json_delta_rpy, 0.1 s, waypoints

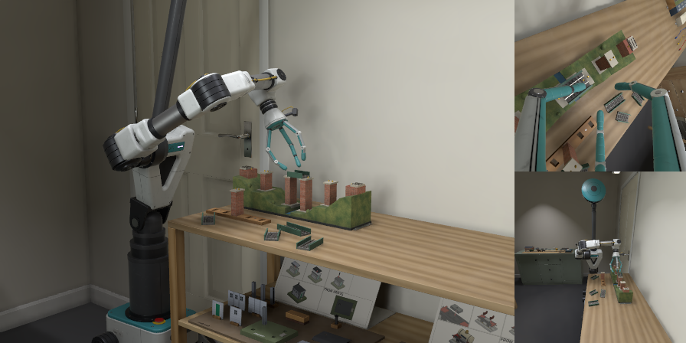R 509 209 992, 55 -5 -83, 30 -92 26, 67, tips 0 -40 199, 34 20 199, -35 20 199. Camera 1770 -1703 1390, -59 79 -18, 80 60 0

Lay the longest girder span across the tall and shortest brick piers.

{"arm": {"position": {"x": 32.8, "y": -67.5, "z": 2.2}, "rotation": {"roll": -0.2, "pitch": 0.7, "yaw": 1.3}, "thumb": {"thumb_x": 0.0, "thumb_y": -0.7, "thumb_z": 0.0}, "index": {"index_x": -0.6, "index_y": -0.5, "index_z": 0.0}, "middle": {"middle_x": -0.1, "middle_y": 0.1, "middle_z": 0.1}}}
